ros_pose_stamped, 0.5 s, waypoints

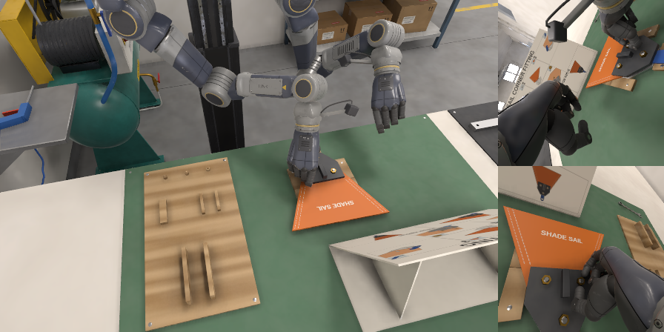R 445 172 10, 0 14 -99, 89 -45 -6, 9, tips 16 30 106, 18 64 107, 7 43 71, -10 40 63, -22 40 56. L 400 375 96, 34 18 -92, -83 52 -20, 9, tips 18 -30 106, 18 -64 108, 6 -43 74, -10 -40 66, -21 -39 60. Base. Camera 909 -79 699, -61 11 -78, 22 98 -3
right_pose: {position: {x: 0.4447, y: 0.1718, z: 0.0104}, orientation: {x: -0.851, y: -0.521, z: -0.037, w: 0.060}}
right_gripper: {position: 0.0086}
right_thumb: {thumb_x: 0.0165, thumb_y: 0.0299, thumb_z: 0.1061}
right_index: {index_x: 0.0178, index_y: 0.0643, index_z: 0.1067}
right_middle: {middle_x: 0.0066, middle_y: 0.0426, middle_z: 0.0715}
right_ring: {ring_x: -0.0099, ring_y: 0.0399, ring_z: 0.0629}
right_little: {little_x: -0.0219, little_y: 0.0398, little_z: 0.0556}
left_pose: {position: {x: 0.4005, y: 0.3751, z: 0.0955}, orientation: {x: -0.489, y: 0.850, z: -0.008, w: 0.196}}
left_gripper: {position: 0.0088}
left_thumb: {thumb_x: 0.0177, thumb_y: -0.0297, thumb_z: 0.1060}
left_index: {index_x: 0.0177, index_y: -0.0641, index_z: 0.1079}
left_middle: {middle_x: 0.0062, middle_y: -0.0431, middle_z: 0.0739}
left_ring: {ring_x: -0.0097, ring_y: -0.0401, ring_z: 0.0662}
left_little: {little_x: -0.0214, little_y: -0.0391, little_z: 0.0596}
base: {forward: 0.0000, left: 0.0000, turn_left: 0.000}

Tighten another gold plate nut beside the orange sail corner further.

right_pose: {position: {x: 0.4461, y: 0.1712, z: 0.0097}, orientation: {x: -0.787, y: -0.612, z: -0.042, w: 0.056}}
right_gripper: {position: 0.0108}
right_thumb: {thumb_x: 0.0166, thumb_y: 0.0300, thumb_z: 0.1061}
right_index: {index_x: 0.0169, index_y: 0.0671, index_z: 0.1087}
right_middle: {middle_x: 0.0066, middle_y: 0.0436, middle_z: 0.0744}
right_ring: {ring_x: -0.0099, ring_y: 0.0399, ring_z: 0.0654}
right_little: {little_x: -0.0213, little_y: 0.0395, little_z: 0.0587}
left_pose: {position: {x: 0.4007, y: 0.3754, z: 0.0953}, orientation: {x: -0.489, y: 0.850, z: -0.008, w: 0.196}}
left_gripper: {position: 0.0093}
left_thumb: {thumb_x: 0.0180, thumb_y: -0.0299, thumb_z: 0.1059}
left_index: {index_x: 0.0177, index_y: -0.0637, index_z: 0.1079}
left_middle: {middle_x: 0.0062, middle_y: -0.0432, middle_z: 0.0734}
left_ring: {ring_x: -0.0097, ring_y: -0.0401, ring_z: 0.0664}
left_little: {little_x: -0.0213, little_y: -0.0391, little_z: 0.0587}
base: {forward: 0.0001, left: -0.0001, turn_left: 0.000}
